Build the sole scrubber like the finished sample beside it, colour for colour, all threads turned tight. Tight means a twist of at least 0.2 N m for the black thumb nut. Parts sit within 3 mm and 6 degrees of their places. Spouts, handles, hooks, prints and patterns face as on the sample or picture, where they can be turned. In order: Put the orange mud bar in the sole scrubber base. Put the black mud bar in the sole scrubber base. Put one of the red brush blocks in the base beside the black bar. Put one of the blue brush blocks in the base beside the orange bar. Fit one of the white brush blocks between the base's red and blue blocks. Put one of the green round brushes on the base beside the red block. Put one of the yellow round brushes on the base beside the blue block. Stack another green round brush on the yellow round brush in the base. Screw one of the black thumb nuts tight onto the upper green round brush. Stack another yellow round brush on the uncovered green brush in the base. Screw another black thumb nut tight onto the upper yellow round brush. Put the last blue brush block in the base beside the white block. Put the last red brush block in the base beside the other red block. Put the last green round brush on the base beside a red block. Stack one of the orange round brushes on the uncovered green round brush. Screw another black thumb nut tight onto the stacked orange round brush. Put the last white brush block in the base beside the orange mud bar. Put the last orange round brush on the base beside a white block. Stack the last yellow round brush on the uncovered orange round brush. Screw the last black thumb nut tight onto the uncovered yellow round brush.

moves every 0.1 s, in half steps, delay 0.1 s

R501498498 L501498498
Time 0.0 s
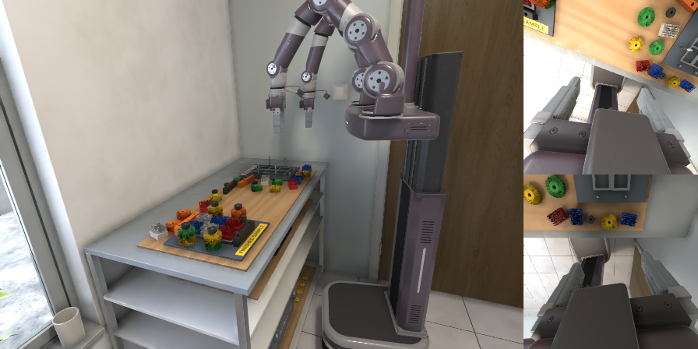C518 R555553602500600500519500598094e582433586 L514545530500600500520500598094e554438501

R501502498 L501502498
R501514498e500516500 L502516499e500516500
R502530499e502534499 L502530499e502534499
R502542499e500544500 L501542498e500544500
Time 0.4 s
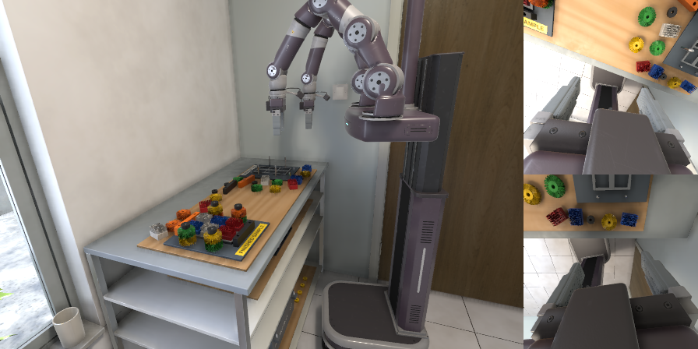C518 R555555602500600500519500598094e581435586 L514547530500600500520500598094e553439502

R501550498e493548504 L501550498e497546503
R501548498e493546504 L503548497e497544503
R501540498e500540500 L502540499e500540500
R503536497e502538499 L504536499e502540499
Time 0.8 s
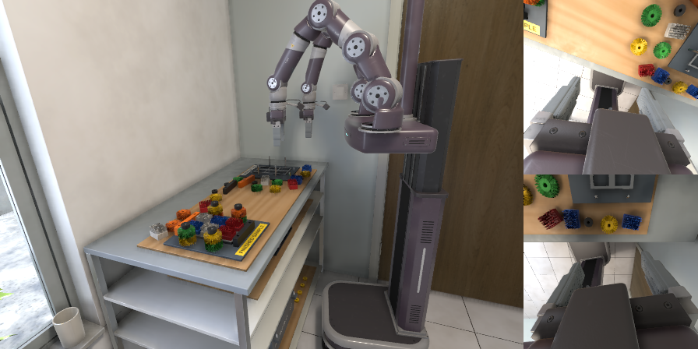C518 R555566602500600500519500598094e580445586 L514558530500600500520500598094e553450502

R503538497e500540500 L503538497e500540500
R502538499e500540500 L501538498e500540500
R502534499e503538497 L499534498e501538498
R501524498e511532493 L501524498e505534496
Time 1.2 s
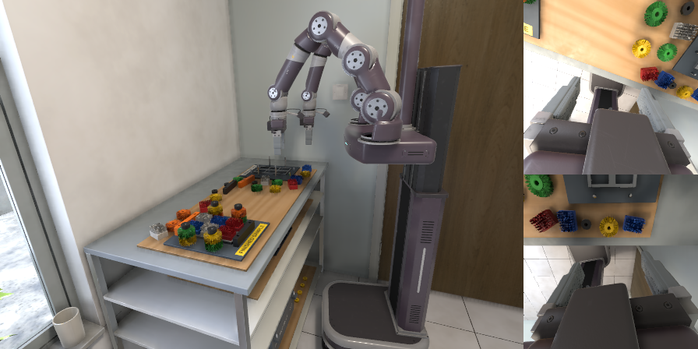C518 R555575602500600500519500598094e580454586 L514567530500600500520500598094e553458502

R501510498 L501510498e505518496
hold
hold
hold
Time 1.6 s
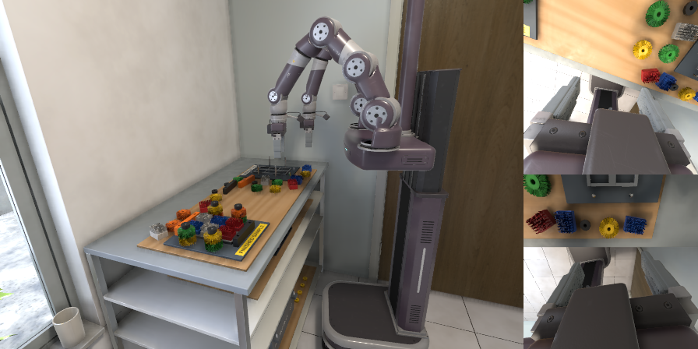C518 R555577602500600500519500598094e582458585 L514569530500600500520500598094e554463501

L502500499
hold
B500500497
B500500490
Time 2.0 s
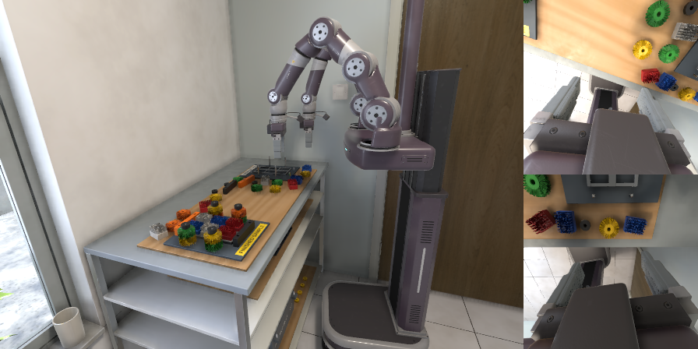C518 R555577602500600500519500598094e582458585 L514569530500600500520500598094e554463501

B500501483
B499501476
B499501468
B499502461
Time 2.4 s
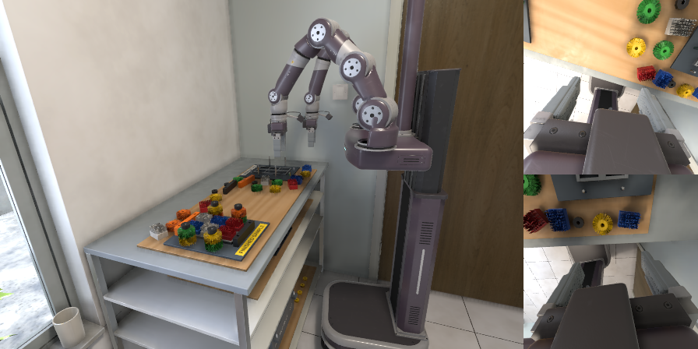C518 R561577605500600500525500597094e585458587 L515569536500600500526500597094e553463504

B499502456
B499502450
B499503444
B498503438
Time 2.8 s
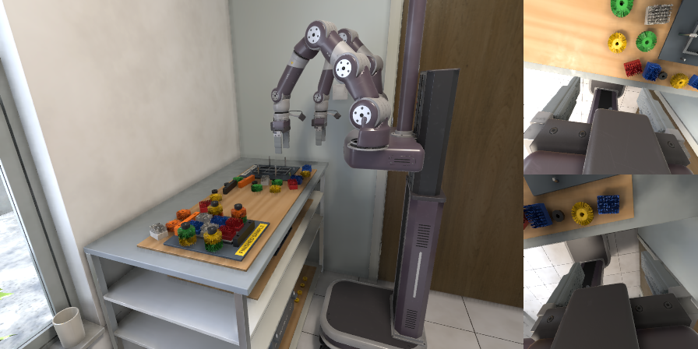C518 R574577611500600500539500592094e595458590 L519569549500600500540500592094e552463512

B498503433
B499503430
B499503426
B498503423
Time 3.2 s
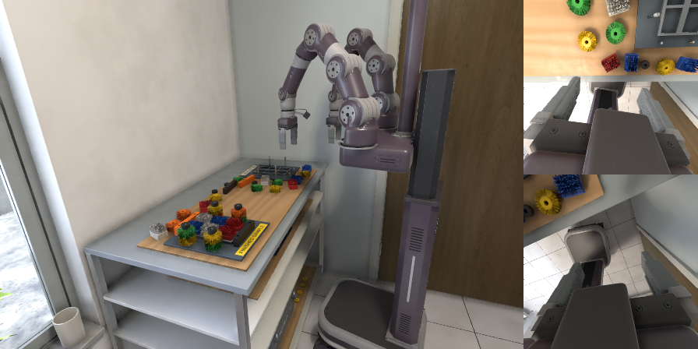C518 R595577617500600500557500582094e610458591 L528569567500600500558500582094e553463524

B498504421
B498504420
B498504418
B498504418
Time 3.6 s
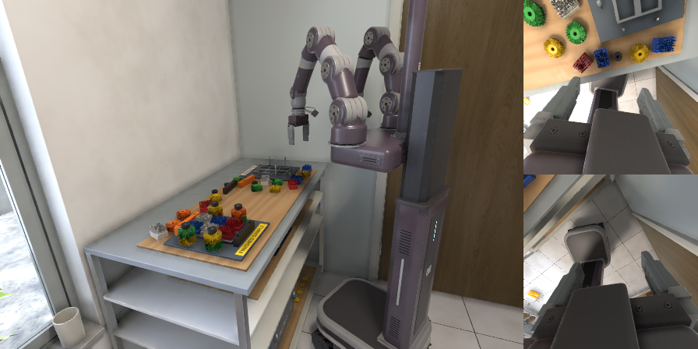C518 R620577617500600500576500565094e629458589 L543569586500600500576500565094e556463537

B498504419
B498503420
B499503421
B499504424
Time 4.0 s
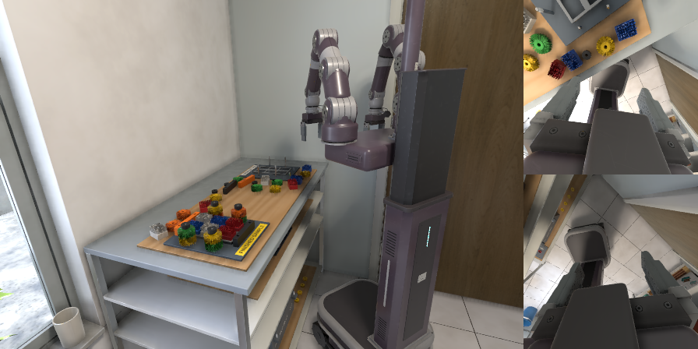C518 R645577612500600500590500544094e646458581 L562569601500600500590500544094e563463550

B498504427
B498503431
B499502435
B499502440
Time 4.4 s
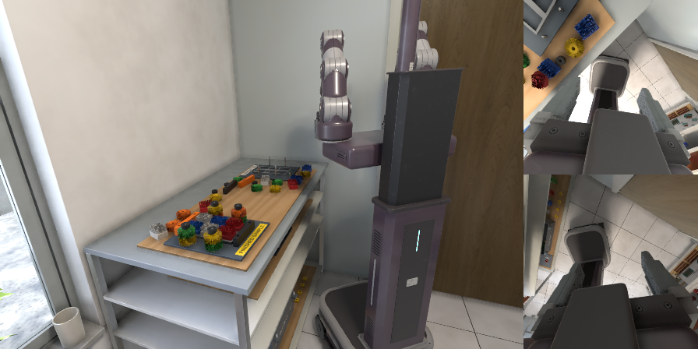C518 R665577601500600500597500523094e660458572 L582569609500600500597500523094e572463560

B499503445
B499503451
B499502457
B499501463
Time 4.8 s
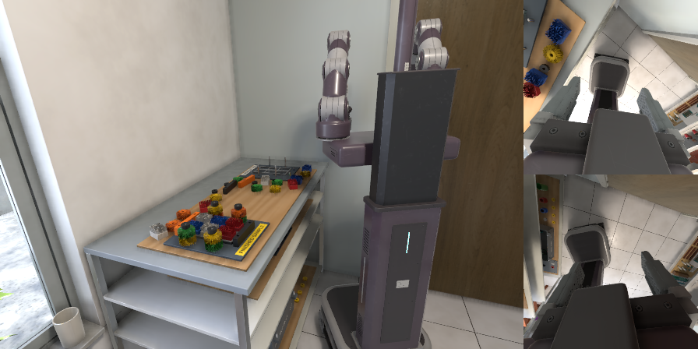C518 R680577590500600500600500505094e670458560 L599569613500600500600500505094e582463567

B499501470
B499501478
B499501485
B500500492
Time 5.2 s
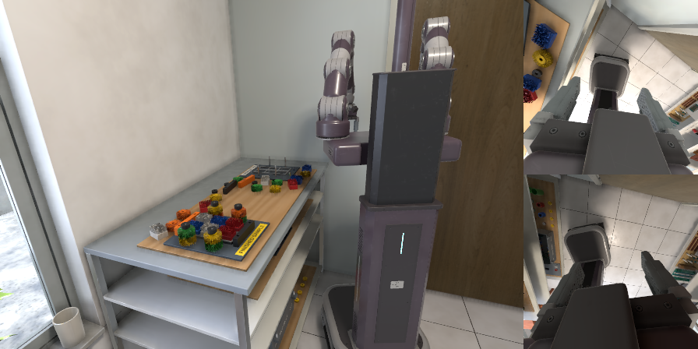C518 R685578585500600500600500498094e673458556 L606569613500600500600500498094e586463568

B499502493
B494507484
B488513468
B483519452
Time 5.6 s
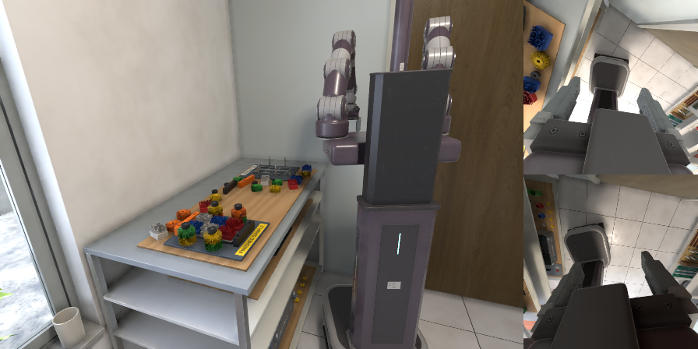C518 R686578581500600500600500494094e673458553 L609570612500600500600500494094e586463568

B480524441
B478527436
B477527436
B479525441
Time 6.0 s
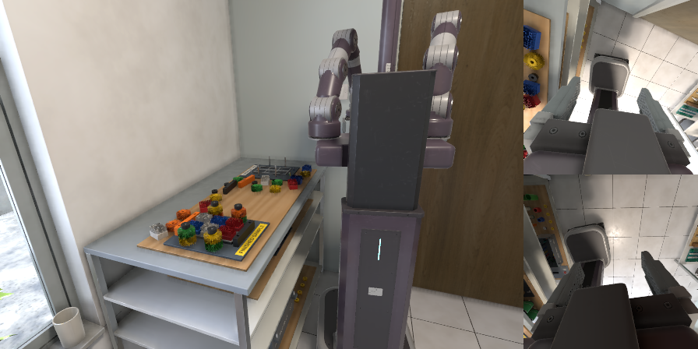C518 R686577557500600500597500476094e669458534 L616569602500600500597500476094e586463564

B483520451
L500500500 B488514465
R502500501 B494507482
hold
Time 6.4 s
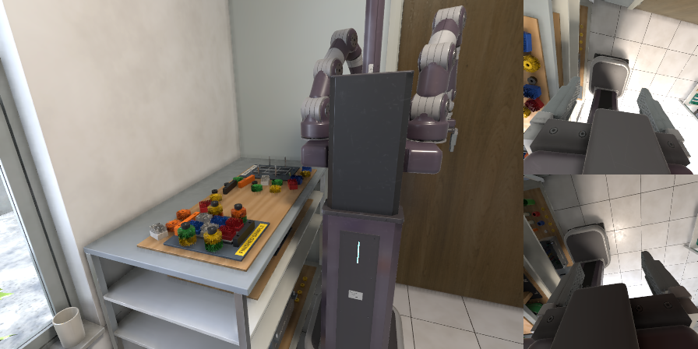C518 R683577541500600501593500463094e663458518 L619569594501600500593500463094e585463561

hold
hold
hold
hold
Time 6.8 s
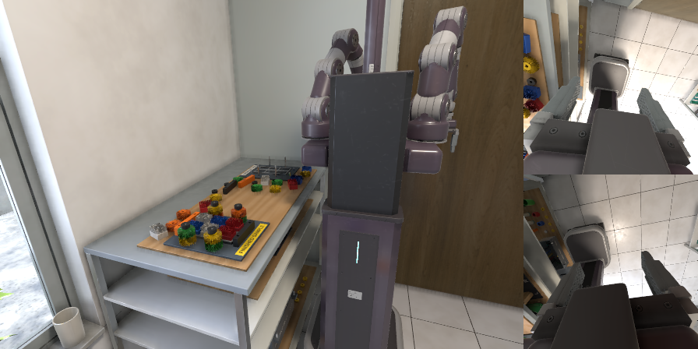C518 R684578541500600500593500463094e663458518 L620570595500600500593500463094e585463561

L465504495
L434510495500502500500
L413514493
L402516492500502500460
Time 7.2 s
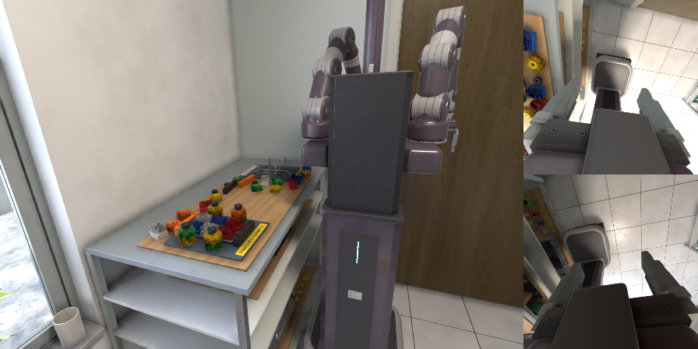C518 R684577541500600500593500463094e663458518 L611571594500600500592500462094e582461560

L398518491500504500460
L398518491501504502460
L397518489501504502475
L397518489
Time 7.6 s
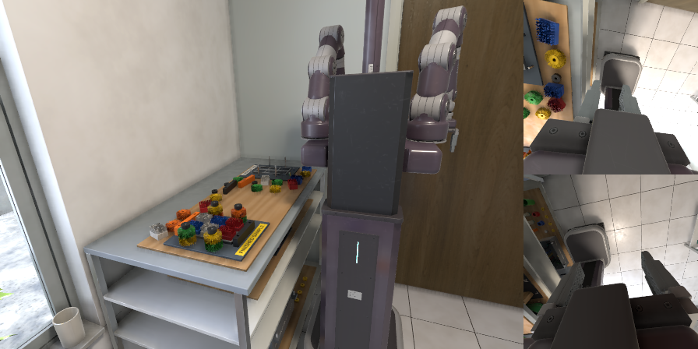C518 R684577541500600500593500463094e663458518 L586576592501600500591499459029e569459562

L398518491501502502500
L398520491501504502500
L397520489
L397520489501502502500
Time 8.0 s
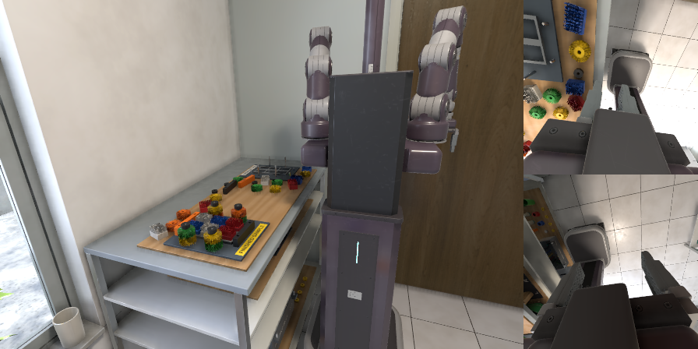C518 R684577541500600500593500463094e663458518 L564581591501600500591499457029e558459565

L397520489501504502500
L398520491
L397522489499502502500
L398522491501504502500
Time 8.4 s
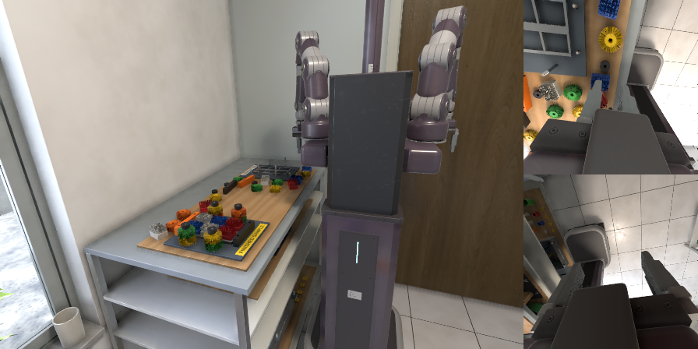C518 R684577541500600500593500463094e663458518 L544585589502600500590499456029e548461567

L398522491
L397522489501502504500
L399524488
L400524490499504502500
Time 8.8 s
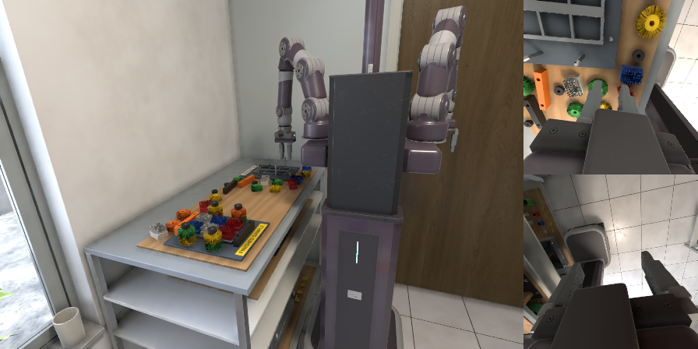C518 R683577541500600500593500463094e663458518 L522590587501600501589499454029e532466569

L398524491
L397526489501502502500
L399528488501502504500
L401528488501504502500
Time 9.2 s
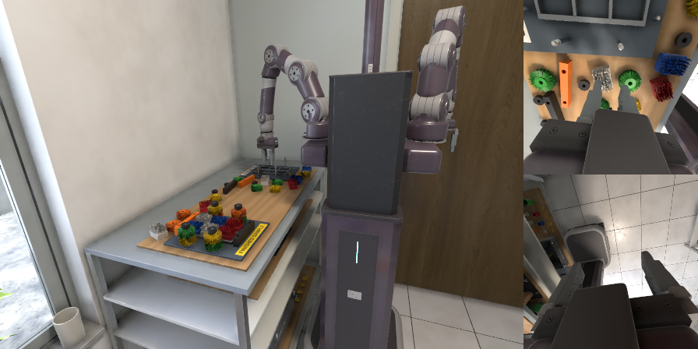C518 R683577541500600500593500463094e663458518 L500596585501600500588499452029e516472568

L402532490501504502500
L406536491
L425536492
L451534495499502502500
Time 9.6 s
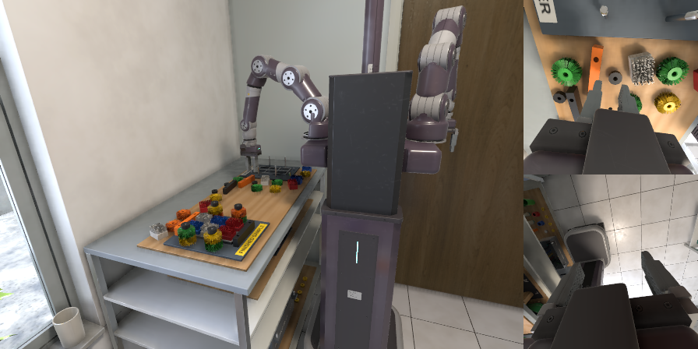C518 R683577541500600500593500463094e663458518 L479604583502600500587499450029e502482565

L476520496
hold
hold
hold
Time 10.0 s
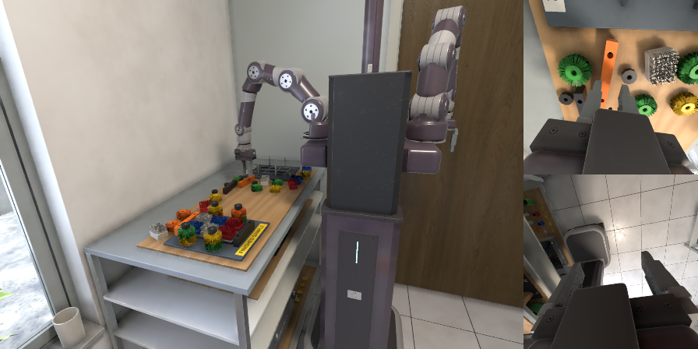C518 R683577541500600500593500463094e663458518 L474607583501600500586499449029e498487565

L500498500
hold
hold
L502496499
hold
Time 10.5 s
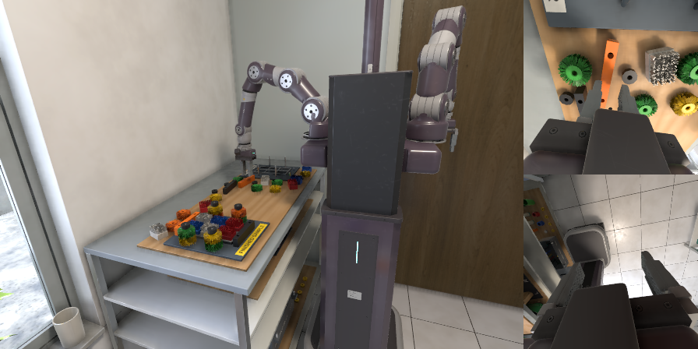C518 R683577541500600500593500463094e663458518 L474607583501600500586499449029e498487565

hold
hold
hold
L502498499502500501500
hold
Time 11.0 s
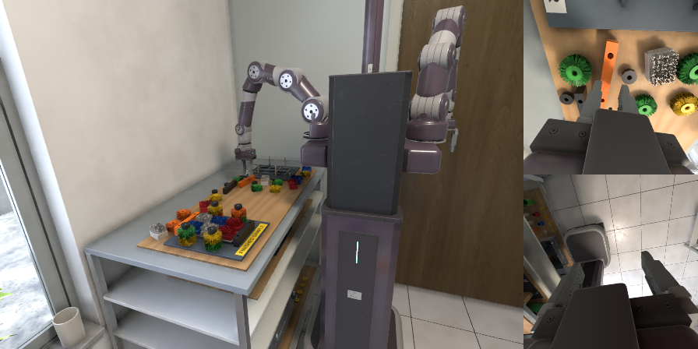C518 R683577541500600500593500463094e663458518 L474607583501600500586499449029e498487565

L501498498500500500500
hold
hold
hold
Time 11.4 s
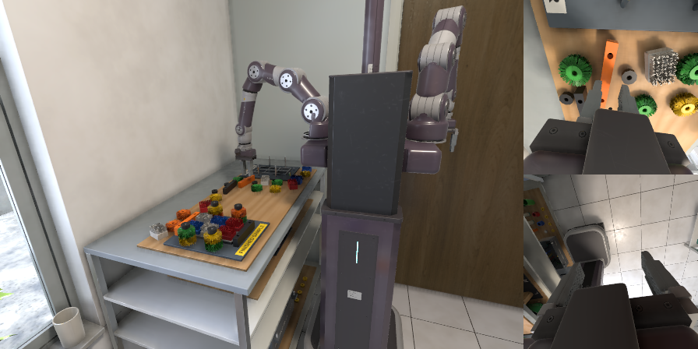C518 R683577541500600500593500463094e663458518 L474607583500600500586500449029e498487565

hold
hold
L503498497
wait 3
L493506504
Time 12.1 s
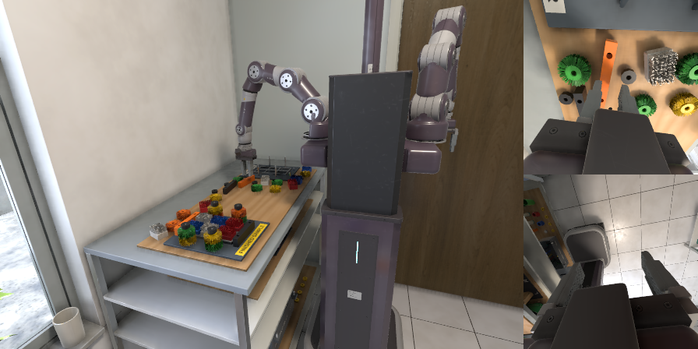C518 R683577541500600500593500463094e663458518 L475607583500600500586500449029e498487565

L486518510
L489532507
L498542501
L501532498
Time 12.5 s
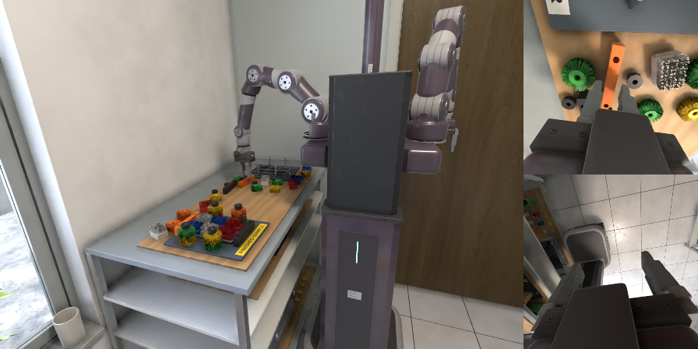C518 R683577541500600500593500463094e663458518 L472611584500600500586500449029e496491567

L501514498
hold
hold
hold
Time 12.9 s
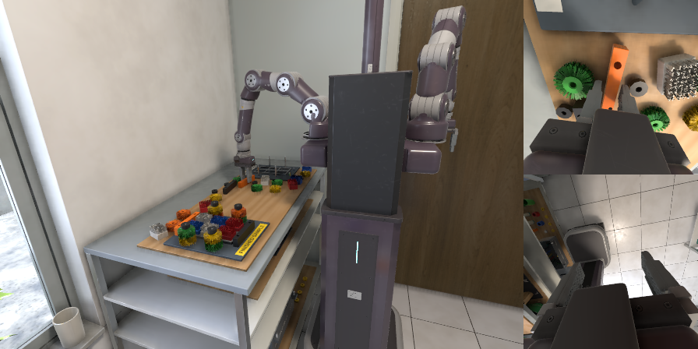C518 R683577541500600500593500463094e663458518 L472616584500600500586500449029e494495568

L502498499500500500471
hold
hold
hold
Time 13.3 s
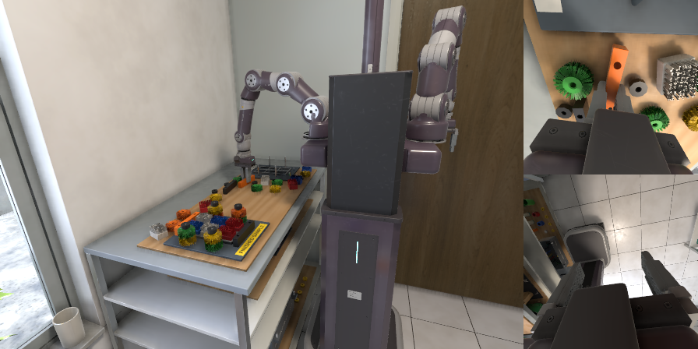C518 R683577541500600500593500463094e663458518 L472616584500600500586500449016e494495568

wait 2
L502468499
L504436501
L518418505
L535414513500498500500
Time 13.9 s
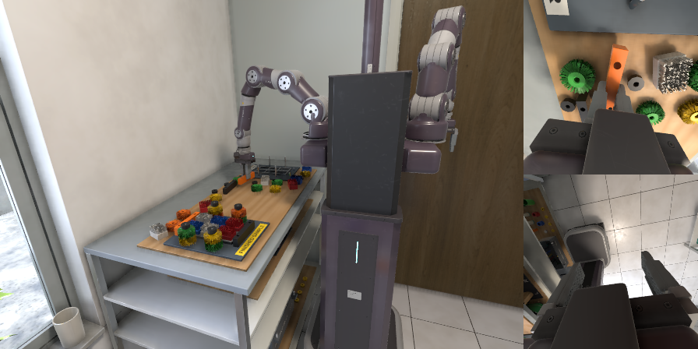C518 R683577541500600500593500463094e663458518 L473610584500600500586500449016e497489566

L556426522500496500500
L573442530499494498500
L582462535499494498500
L589478538499494498500
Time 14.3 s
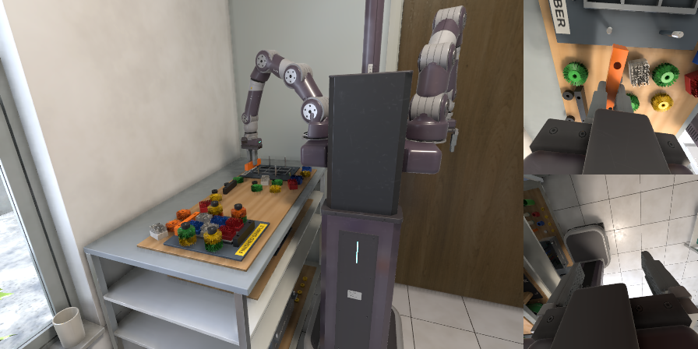C518 R683577541500600500593500463094e663458518 L484594589499600500588501452016e509476566

L593490537499494498500
L594496539502494499500
L594498539502492499500
L593502537499492498500
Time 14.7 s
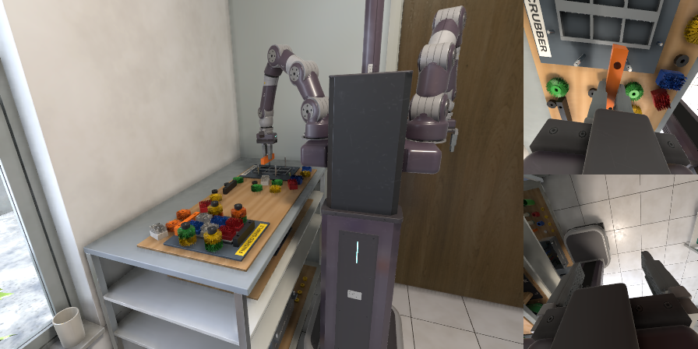C518 R683577541500600500593500463094e663458518 L504591598499600500590501456016e522472572

L591508537501494498500
L589518538501494498500
L584536533501494498500
L572550528501494498500
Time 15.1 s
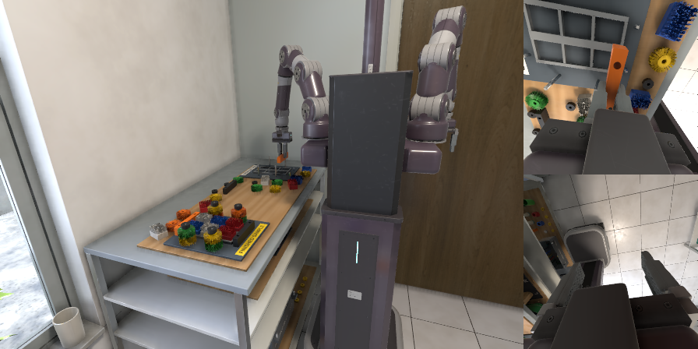C518 R683577541500600500593500463094e663458518 L526594607499600500592500461016e536475581

L547554518
L523550508
L508530500
hold
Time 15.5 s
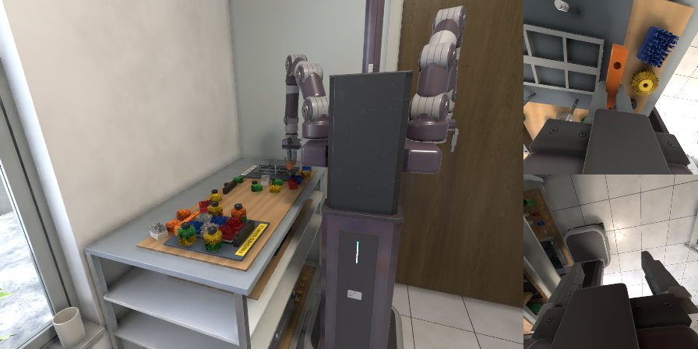C518 R684577541500600500593500463094e663458518 L535605611500600500593500463016e539482588

hold
hold
L495502505
L492506508
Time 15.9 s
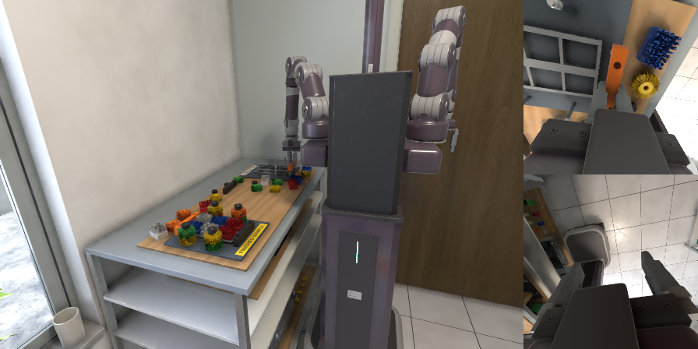C518 R683577541500600500593500463094e663458518 L535606611500600500593500463016e539483588

L495510504
L498510501
L499510498502500501500
L499512498
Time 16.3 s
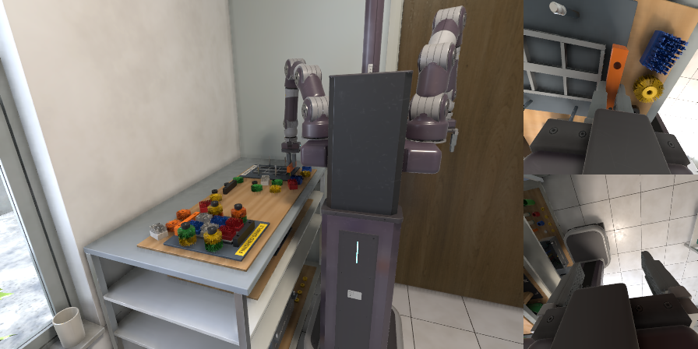C518 R683577541500600500593500463094e663458518 L534608612501600500593500463016e538485590

L501516498
L501518498
L499520498
Re499500498 L499520496e494516516
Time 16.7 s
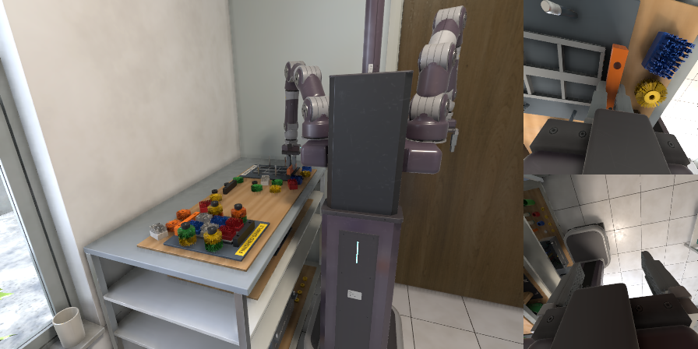C518 R684577541500600500593500463094e663458518 L534612612500600501593501463016e538489592

hold
L501506496
hold
hold
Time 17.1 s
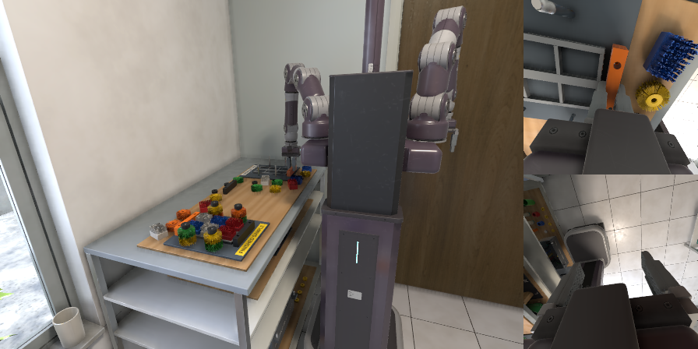C518 R684577541500600500593500463094e663458518 L534614612500600501593500463016e537490593

L499514496
L499522496
L499524496
L499524496500498500500
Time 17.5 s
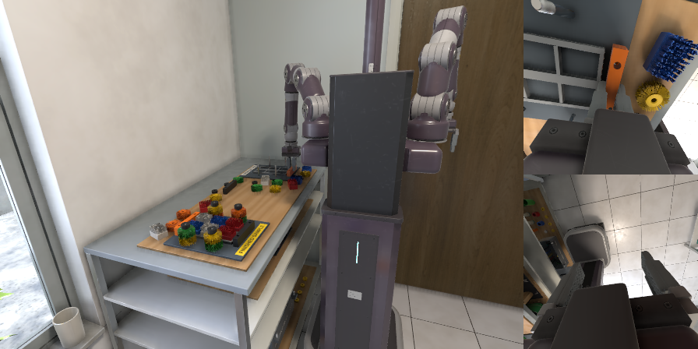C518 R684577541500600500593500463094e663458518 L534614612500600501593500463016e537490593

L499512496
L499502496
L499500496
hold
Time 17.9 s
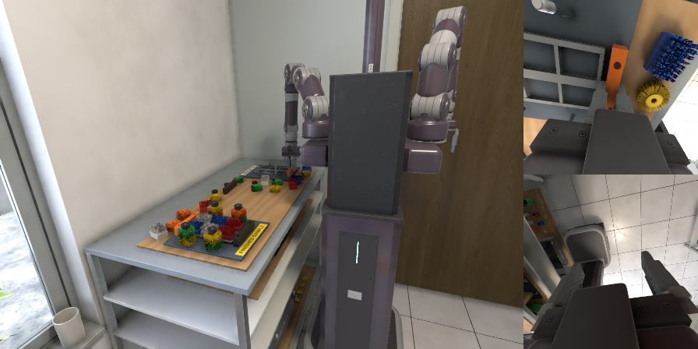C518 R683578541500600500593500463094e663458518 L534614612500600501593500464016e537490593

L501498496
hold
L501498498500500500510
L501498498500500500505
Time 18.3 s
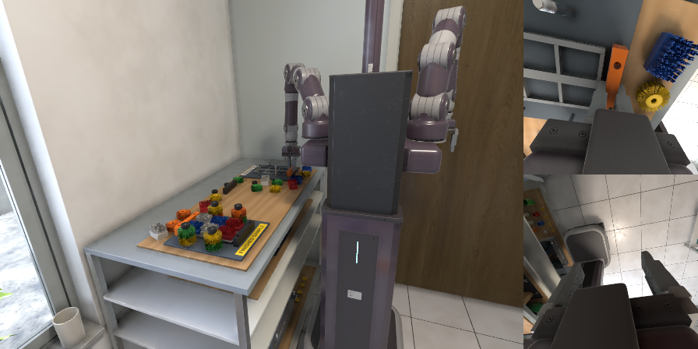C518 R683577541500600500593500463094e663458517 L534614612500600501593500464016e537490593

L499498498
hold
hold
hold
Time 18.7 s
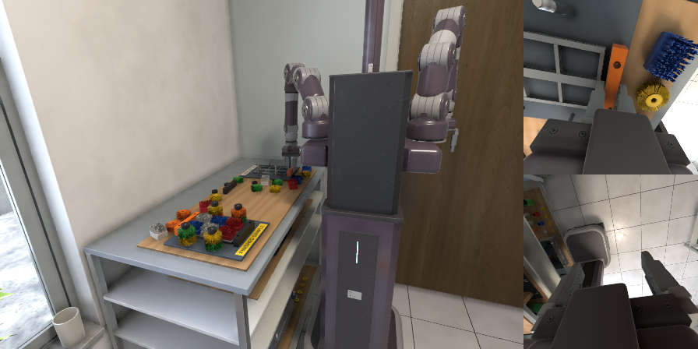C518 R683577541500600500593500463094e663458517 L534614612500600501593500464021e537490593

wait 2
L499468496
L494436493
L470426481
L445432467
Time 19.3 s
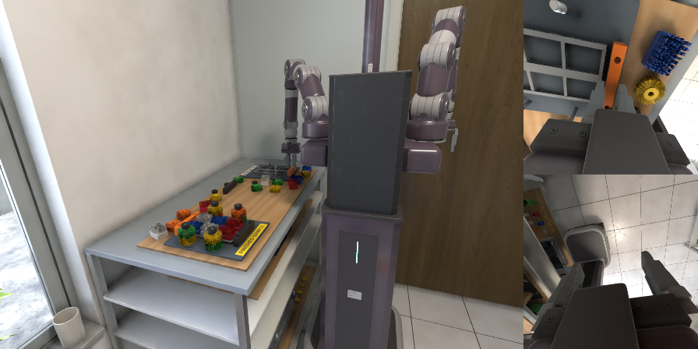C518 R683577541500600500593500463094e663458517 L533607612500600501593501464021e538484589

L426452456498498499500
L413472449498498499511
L409486448500498500500
L410494444499498502500
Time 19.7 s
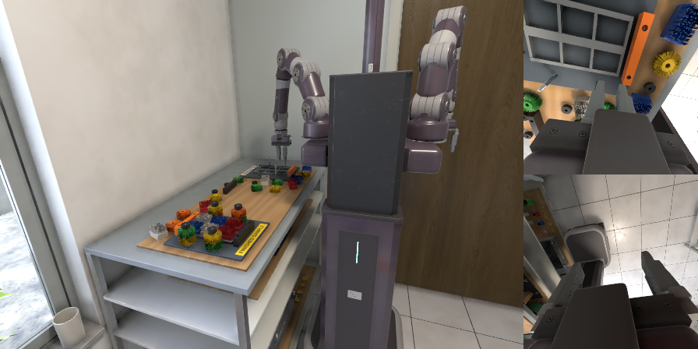C518 R683577541500600500593500463094e663458517 L518596603501600501594500465021e528475579

L410496444499496502500
L408498444
L406498445498498501500
L406498445
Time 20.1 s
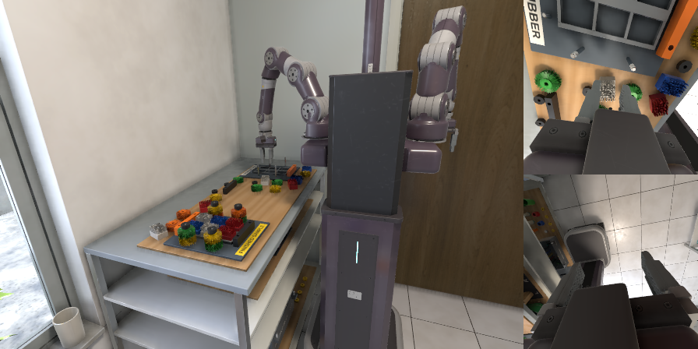C518 R683577541500600500593500463094e663458518 L498595592501600501594500467032e515474570

L408500444499498502500
L408500444
L408504446499498502500
L408510446499496502500
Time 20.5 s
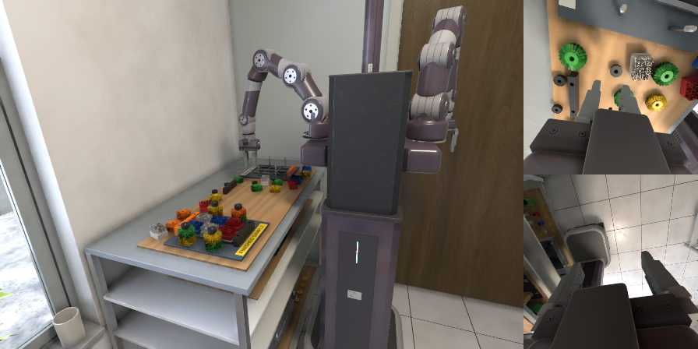C518 R683577541500600500593500463094e663458517 L477596580501600501595500468032e503477561

L413522447
L420536451
L443544466
L472544481
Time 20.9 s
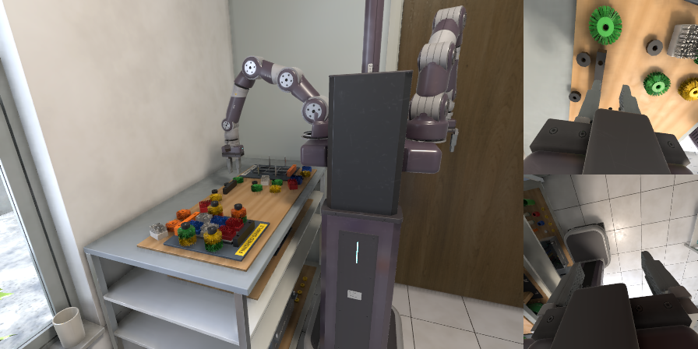C518 R683577541500600500593500463094e663458517 L458601570501600500595500469032e492485554

L489528491
L499508496501498502500
hold
hold
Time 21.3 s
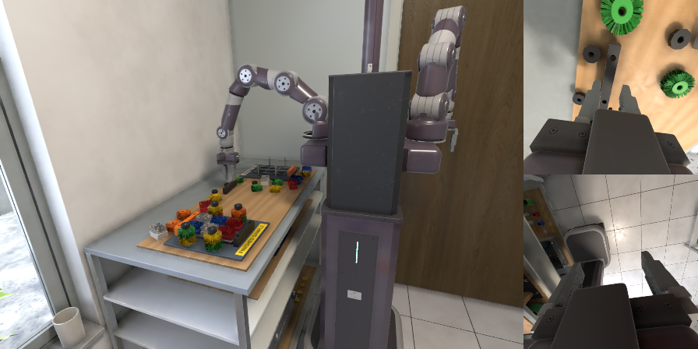C518 R683577541500600500593500463094e663458517 L454607567500600500595500470032e488491553

L496514499
L492530500
L496536499
L500532500
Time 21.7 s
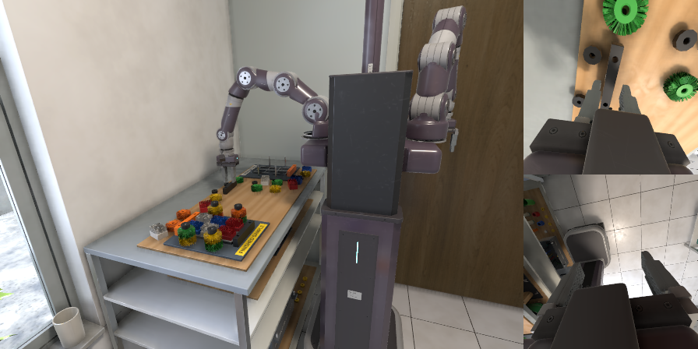C518 R683577541500600500593500463094e663458518 L453610567500600500595500470032e486494553

L502520499
L502510499
hold
hold
